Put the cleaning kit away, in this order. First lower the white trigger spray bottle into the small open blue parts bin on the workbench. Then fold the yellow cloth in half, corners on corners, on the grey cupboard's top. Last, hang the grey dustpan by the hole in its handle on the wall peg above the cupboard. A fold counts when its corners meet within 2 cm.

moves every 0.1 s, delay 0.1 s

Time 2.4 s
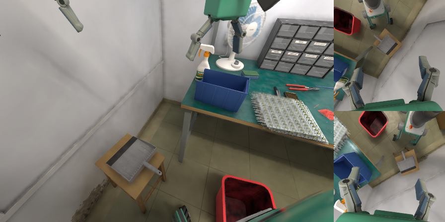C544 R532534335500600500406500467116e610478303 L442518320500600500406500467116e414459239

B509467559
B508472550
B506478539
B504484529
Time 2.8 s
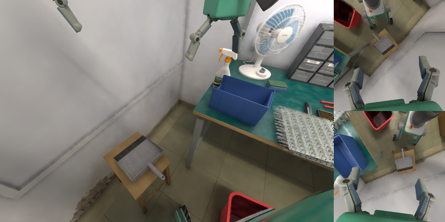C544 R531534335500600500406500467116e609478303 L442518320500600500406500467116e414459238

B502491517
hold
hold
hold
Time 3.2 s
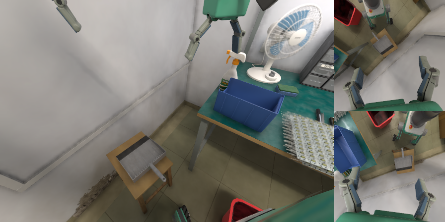C544 R531534334500600500406500467116e609478303 L441518320500600500406500467116e414459238

hold
hold
hold
hold
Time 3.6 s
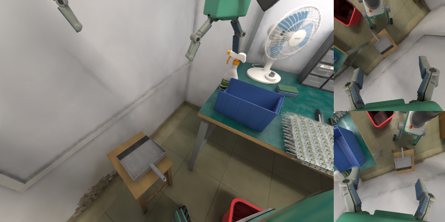C544 R532534335500600500406500467116e610478303 L442518320500600500406500467116e415459239

hold
hold
R507500507502498501496
R516503516503496502492
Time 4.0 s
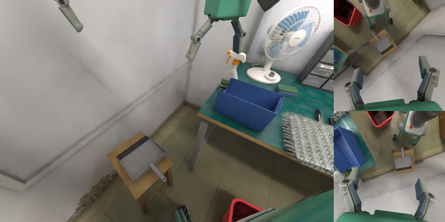C544 R533534336500600501406500466116e612479303 L442518320500600500406500467116e415459239

R527505527505494504500
R534507534506492504487
R538507539507491505500e531530502
R539508540507490505483e530532502
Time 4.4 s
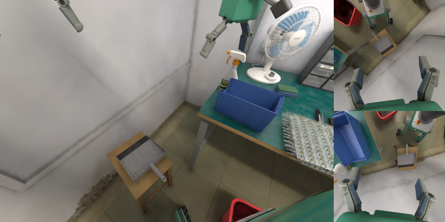C544 R546537349493599508410497456116e623488303 L442518320500600500406500467116e415459239

R540508540507490505500e527531500
R540508540508490504478e524529498
R539508540508491504500
R538507540508491505493
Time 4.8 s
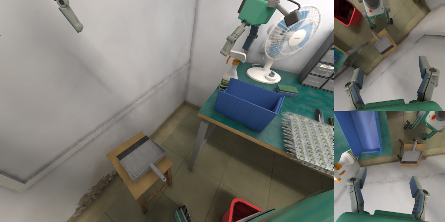C544 R562542366484598515417496444094e633500302 L442518320500600500406500467116e415459239

R538507540508490505500
R539507541508490505495
R539507540508491505500
R539507540508491505496
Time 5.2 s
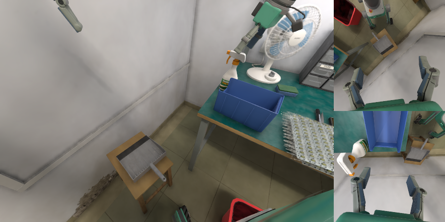C544 R578545383474594522426496433085e638509301 L442518320500600500406500467116e414459239

R539507540508491505500e501516508
R538507540508491505496e497514511
R536506538507491504500
R532505534507492504500
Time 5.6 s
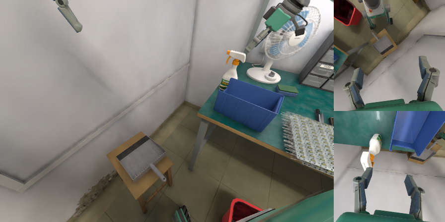C544 R594549400464590527436497423077e638514305 L442518320500600500406500467116e414459239

R524502527506494503500
R517501518504496502500
R507498509503497501500
R501498502501499500497
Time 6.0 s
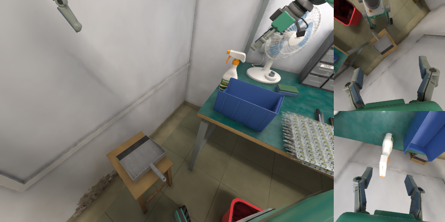C544 R602551408459587529442500419077e634515309 L442518320500600500406500467116e414459238

R498497498501500500497
hold
hold
hold
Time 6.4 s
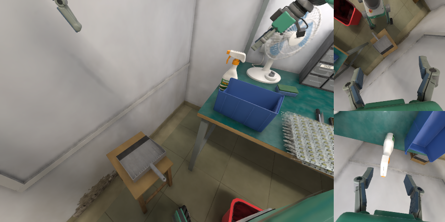C544 R602551408459586529442500419074e635515308 L442518320500600500406500467116e414459238

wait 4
R499496498
R499496497
R499496497
hold
hold
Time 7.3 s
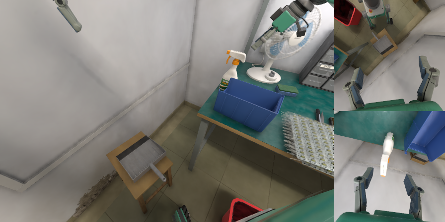C544 R602550408459586529442500419074e635515308 L442518320500600500406500467116e414459238

hold
R496504504500499500500
R493510510500498500500
R490517516499497500500
R488521518499496500500
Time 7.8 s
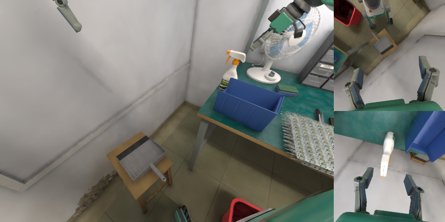C544 R600553411458586528444500417074e631515312 L442518320500600500406500467116e414459238

R487522515500497500500
R488521511501498500500
R491516507
R493512504
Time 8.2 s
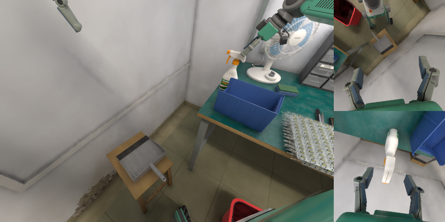C544 R596563417457587526447499415074e625518318 L442518320500600500406500467116e414459238

R496506501
hold
hold
R499497498500500499460
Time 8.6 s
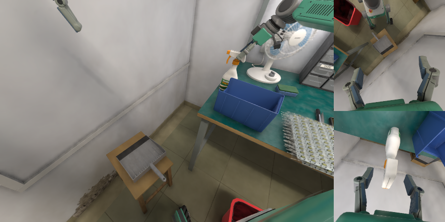C544 R594566419457587526447499415074e624519319 L442518320500600500406500467116e414459238

R499497498500500499460
R499497498500500500460
R499498498500500500460
R499498498500500500460
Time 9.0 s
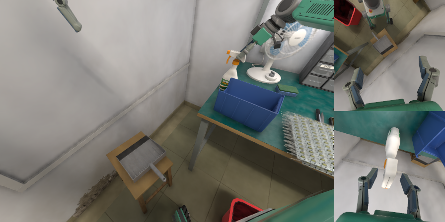C544 R594566419458587526447500415035e624519319 L442518320500600500406500467116e414459238

R499498498500500500466
hold
hold
hold
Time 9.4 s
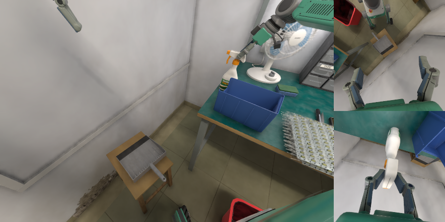C544 R594566419458587526447499415025e624519319 L442518320500600500406500467116e414459238

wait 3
R500489498
R500479498501500500500
R499466498
R498458497e491490504
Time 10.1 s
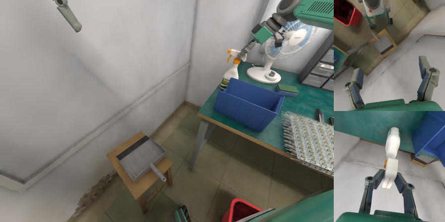C544 R595562418458587526447500415025e623516318 L442518320500600500406500467116e414459238

R498448497e486488506
R499443497
R499439494501498500500
R499443486501496500500
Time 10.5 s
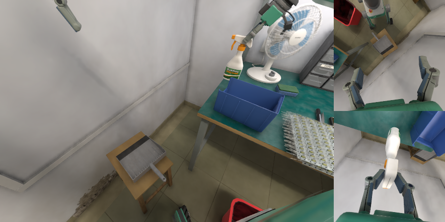C544 R595542418458587526447500415025e617509320 L442518319500600500406500467116e414459238

R499458470501490501500
R501475454501485501500
R504489444500481501500
R503494441500480501500
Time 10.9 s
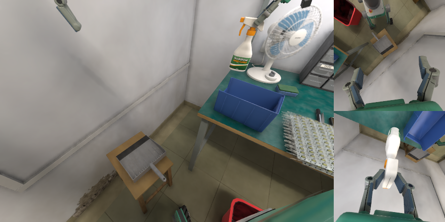C544 R595528405455587520461500408025e627505311 L442518319500600500406500467116e414459238

R502498443500480501500e535518474
R501498443500480500500
R501498446500481500500
R500497450500482501500
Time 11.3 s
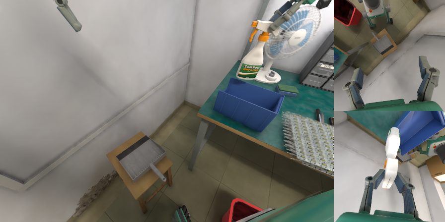C544 R596528383451587507487500401025e640512300 L442518320500600500406500467116e414459238

R500497461500486501500
R500497472500490501500
R499497485
R499497493500498500500
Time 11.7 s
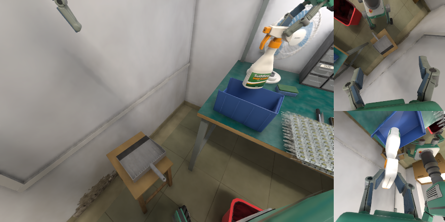C544 R597528370450587498505500400025e645516296 L442518320500600500406500467116e414459238

hold
hold
R499508498
R499521498500500501500
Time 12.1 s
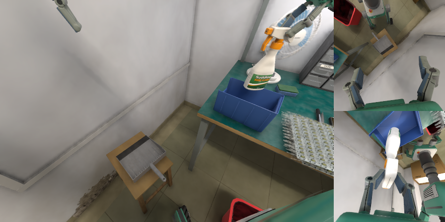C544 R597528369450587498505500400025e645517295 L441518320500600500406500467116e414459238

R499537498
R499545499
R500549498
R500548498
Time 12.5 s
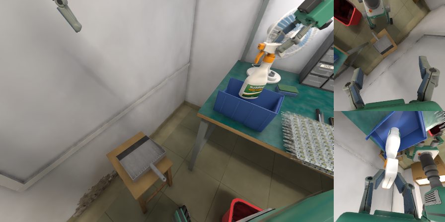C544 R596545369450586498505501400025e649525293 L442518320500600500406500467116e414459238

R500539498499500500500
R499529498
R499519498
R499513497
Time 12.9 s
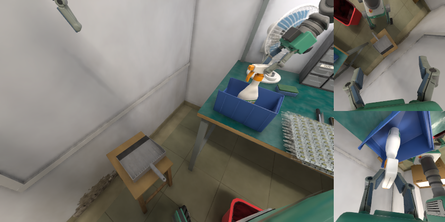C544 R596562369450586497505500400025e650530291 L442518320500600500406500467116e414459238

R500504498
R500499498
hold
hold
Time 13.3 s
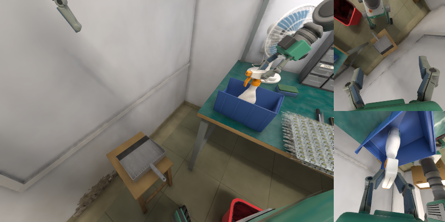C544 R596565369450586497505500400025e651531291 L441518320500600500406500467116e414459238

R499498498500500500540
hold
hold
hold
hold
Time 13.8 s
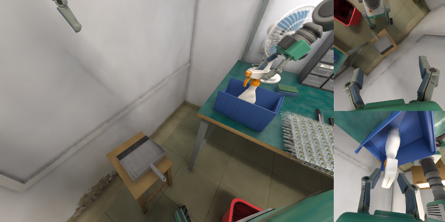C544 R596565369450587497505500400065e651531291 L441518320500600500406500467116e414459239

hold
R502493499
R505483499
R509472499
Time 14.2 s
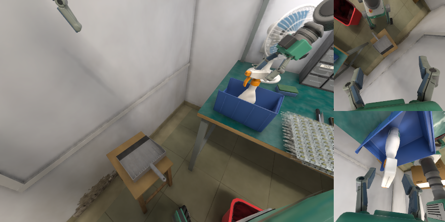C544 R597562369450586497505499400065e651530291 L442518320500600500406500467116e414459239

R513464499
R513464499
R510471499
R506482499
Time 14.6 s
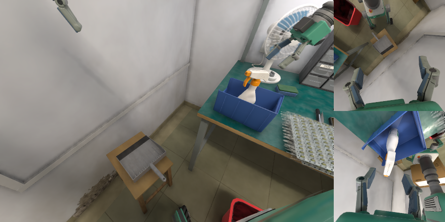C544 R602550369450586497505500400065e650527292 L442518320500600500406500467116e414459239

R502490499
hold
R499498498
hold
R499499498501500500500
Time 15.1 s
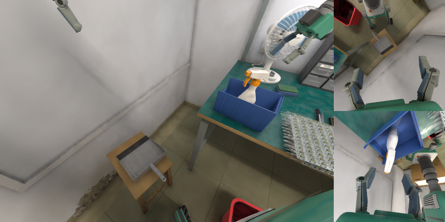C544 R603548369450586497505500400065e650526292 L442518320500600500406500467116e414459239

hold
R498497499
R494494500500499499500
R486491501501497498500
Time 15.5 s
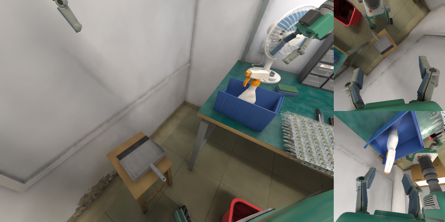C544 R602547370450587497506500400065e649526292 L442518320500600500406500467116e414459239

R478488502502495497500
R472485503502494496500
R466482503503494496500
R459480502503493495500
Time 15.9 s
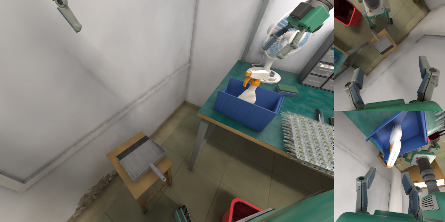C544 R592542371455589496514503401065e645518297 L442518320500600500406500467116e414459239

R453479500503491494500e476467517
R449479499504490493500e471462517
R446479497504490493500e468460514
R443481493504491492500e464459513
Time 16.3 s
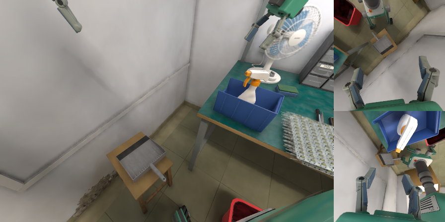C544 R572535372464593495527505404065e634503303 L442518320500600500406500467116e414459238

R442483490504491492500e460458510
R442486488504491491500e456459508
R444489486504491490500e453460505
R445492483504491490500e451461502
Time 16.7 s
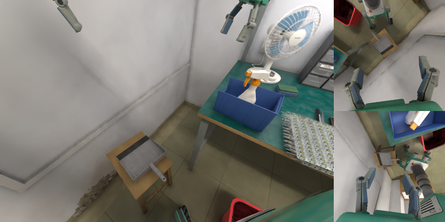C544 R549530368478597496540505408065e617486306 L442518320500600500406500467116e414459239

R448496481504492490500e449463498
R453499481504494490500e449467494
R457502481504495490500e448471492
R462503482504495490500e450475490
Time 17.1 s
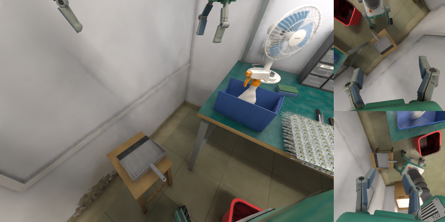C544 R529530361493600500549503413065e596471303 L442518320500600500406500467116e415459239

R466505483504496491500e452478488
R471506484504497491500e454482487
R476507485503497492500e458486487
R480507487503498493500e463489488
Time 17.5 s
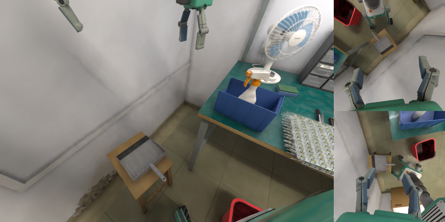C544 R518532355504600504553501415065e582464299 L442518320500600500406500467116e415459239

R483506490503498494500e468492489
R487505491503499495500e473494491
R490504493502499496500e478497493
R494502495502500497500e485498495
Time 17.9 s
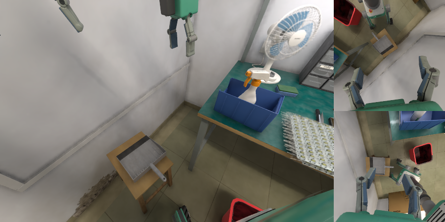C544 R512536351513599508555500417065e567460293 L442518320500600500406500467116e416459239

R497500497e491500498
hold
hold
hold
hold
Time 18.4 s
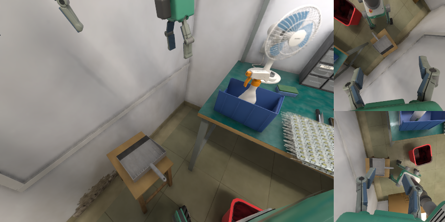C544 R511536351514599509555500417065e565460292 L442518320500600500406500467116e416459239

R500499499
hold
R501499499
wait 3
B499501497
B497502489
B493505477
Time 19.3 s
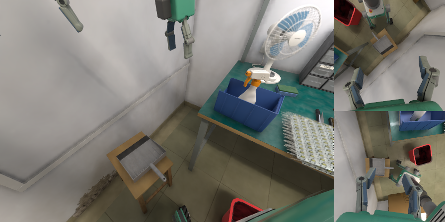C544 R511536351514599509555500417065e566460291 L442518320500600500406500467116e416459239

B490509464
B486512452
B483514442
B481516433
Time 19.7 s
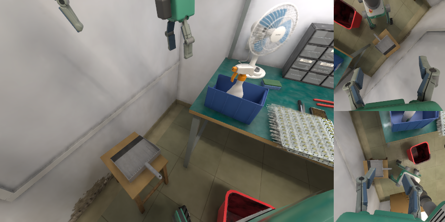C544 R511536351514599509555500417065e566460289 L442518320500600500406500467116e415459239

B480519426
B478520421
B477521419
B477521417
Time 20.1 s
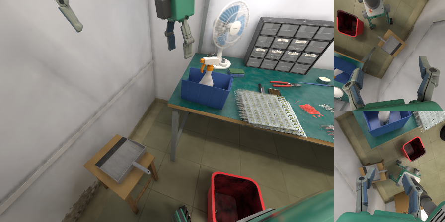C544 R511536351514599509555500417065e566460288 L442518320500600500406500467116e415459240

B478520419
B479519423
B480518428
B482516436
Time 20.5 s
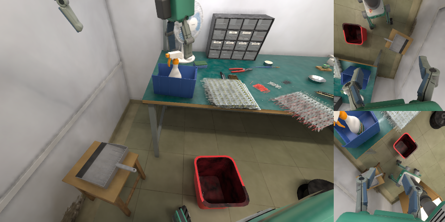C544 R511536351514599509555500417065e566460289 L442518320500600500406500467116e415459240

B484513445
B487510456
B491508467
B495505480
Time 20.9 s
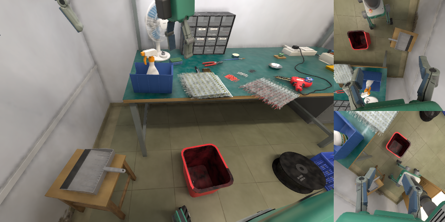C544 R511536351514599509555500417065e566460291 L442518320500600500406500467116e416459240

B498501491
B499494495
B499486492
B498476485
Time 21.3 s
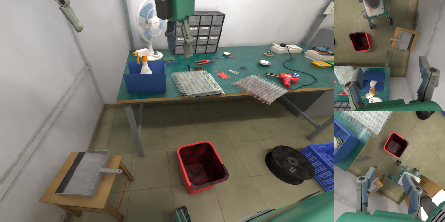C544 R511536351515598509555500417065e566460292 L442518320500600500406500467116e417459239

B497467479
R507500501 B497459473
B496452468
B495445463
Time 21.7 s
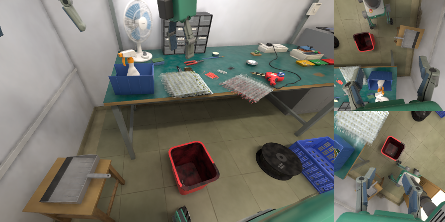C544 R513536351515598509555500417065e572460293 L444518320500600500406500467116e422459242

B493439458
B493434455
B492431452
B492428451
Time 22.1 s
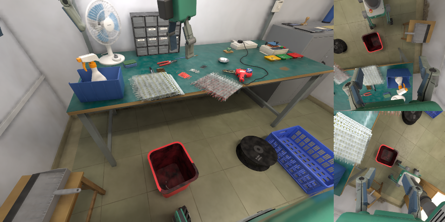C544 R512536351515598509555500417065e572460292 L443518320500600500406500467116e421459242

B491426449
B491425449
B491426449
B492427450
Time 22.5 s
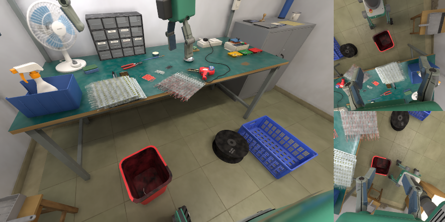C544 R512536351514599509555500417065e566460292 L443518320500600500406500467116e416459239

B493430453
B493435456
B494440459
B494446463
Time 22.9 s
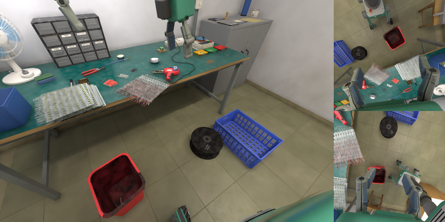C544 R511536351514599509555500417065e568460291 L442518320500600499406499467116e418459240

B496453468
B496461473
B497469478
B498478485
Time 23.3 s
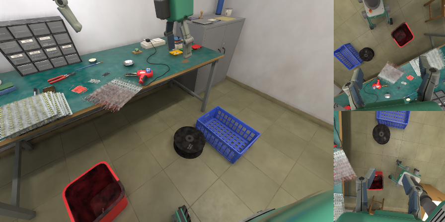C544 R510536351514599509555500417065e565460291 L441518320499600500406499467116e415459239

B499487491
B500495495
B502497493
B505494487
